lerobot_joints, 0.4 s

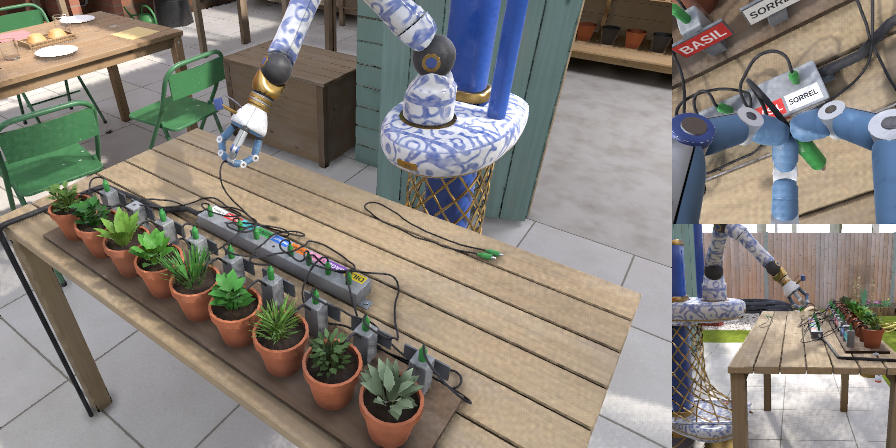R joints 69 41 46 114 76 -8 26, 578 -248 155, 65 -8 -76, -65 -59 -48, 1, tips 0 -5 133, 12 7 133, -5 4 134. Torso joints 564. Base. Camera 1261 597 736, -64 -50 -58, -60 80 -1
{"j1.pos": 69.1, "j2.pos": 41.4, "j3.pos": 46.3, "j4.pos": 113.6, "j5.pos": 76.1, "j6.pos": -8.0, "j7.pos": 26.3, "grip.pos": 1, "thumb_x.pos": 0.0, "thumb_y.pos": -5.0, "thumb_z.pos": 133.3, "index_x.pos": 11.7, "index_y.pos": 6.7, "index_z.pos": 132.8, "middle_x.pos": -5.2, "middle_y.pos": 4.1, "middle_z.pos": 133.8, "t1.pos": 563.8, "forward.pos": 0.0, "left.pos": 0.0, "turn_left.pos": 0.0}

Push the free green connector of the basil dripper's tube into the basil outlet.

{"j1.pos": 76.7, "j2.pos": 64.8, "j3.pos": 66.3, "j4.pos": 111.8, "j5.pos": 44.0, "j6.pos": -28.0, "j7.pos": 47.3, "grip.pos": 0, "thumb_x.pos": 0.0, "thumb_y.pos": -0.5, "thumb_z.pos": 130.3, "index_x.pos": 7.2, "index_y.pos": 4.2, "index_z.pos": 129.8, "middle_x.pos": 0.3, "middle_y.pos": -0.4, "middle_z.pos": 129.4, "t1.pos": 563.5, "forward.pos": 0.1, "left.pos": 0.0, "turn_left.pos": 0.0}
